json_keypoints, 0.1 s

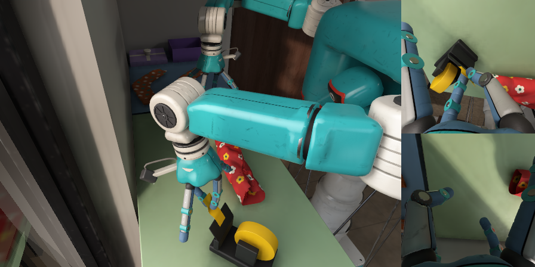R 402 -268 127, 1 1 -100, 65 76 1, 60, tips 0 -37 123, 96 0 108, 0 37 123, -96 0 109. L 527 134 114, -19 18 -97, 68 -68 -26, 0, tips 0 5 125, 90 0 114, 0 -7 127, -91 0 113. Camera 628 428 528, -21 -76 -62, -96 27 1
{"right": {"points": [401.4, -269.0, 246.8, 376.3, -298.7, 126.5, 428.0, -238.0, 127.1], "thumb": [0.0, -36.6, 123.1], "index": [96.3, 0.0, 108.2], "middle": [0.0, 36.6, 123.3], "ring": [-95.9, 0.0, 108.9]}, "left": {"points": [550.5, 112.7, 229.5, 534.0, 126.9, 111.1, 520.4, 140.6, 116.3], "thumb": [0.0, 4.6, 125.4], "index": [89.9, 0.0, 114.0], "middle": [0.0, -6.8, 127.3], "ring": [-90.7, 0.0, 113.0]}}

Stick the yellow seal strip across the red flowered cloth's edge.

{"right": {"points": [401.5, -269.1, 246.6, 376.4, -298.9, 126.3, 428.1, -238.1, 126.9], "thumb": [0.0, -36.3, 123.3], "index": [95.7, 0.0, 108.7], "middle": [0.0, 36.9, 123.6], "ring": [-95.7, 0.0, 109.2]}, "left": {"points": [544.8, 117.9, 247.8, 529.2, 131.7, 129.2, 515.5, 145.4, 134.3], "thumb": [0.0, -14.8, 113.6], "index": [85.9, 0.0, 117.0], "middle": [0.0, 21.3, 109.5], "ring": [-85.5, 0.0, 116.8]}}
